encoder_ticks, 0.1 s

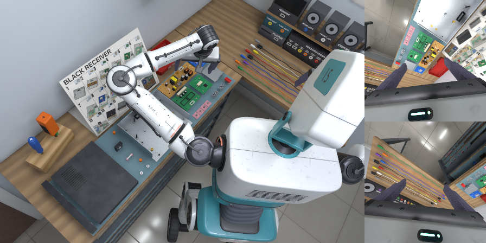R joints 121 59 -96 117 98 -93 63, 447 -259 273, 31 -3 -95, 9 100 0, 128. L joints 121 59 -95 116 98 -94 62, 447 261 274, 31 3 -95, -8 100 0, 128. Torso joints 338. Base. Camera -280 369 1109, 49 -8 -87, 7 -99 14
3427,2715,959,3375,3162,987,2760,128,3423,2719,964,3373,3161,983,2751,128,338,0,0,2048

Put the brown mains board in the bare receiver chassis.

3427,2715,959,3375,3161,987,2760,128,3423,2718,964,3373,3161,982,2758,128,338,3,0,2116
